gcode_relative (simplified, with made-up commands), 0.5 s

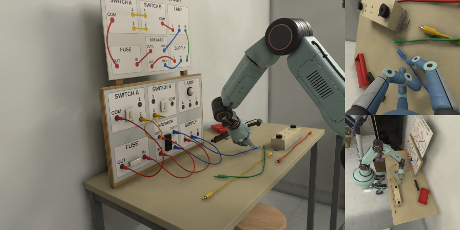R 413 -235 40, -11 -70 -71, 11 70 -71, 26, tips 0 28 102, 15 9 147, -15 8 147. Base. Camera -84 804 425, 65 -73 -21, -75 -66 -6

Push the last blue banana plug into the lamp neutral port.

G91 G1 X-3.2 Y-20.9 Z-22.2 A0.1 B0.0 C-3.8 S25.9
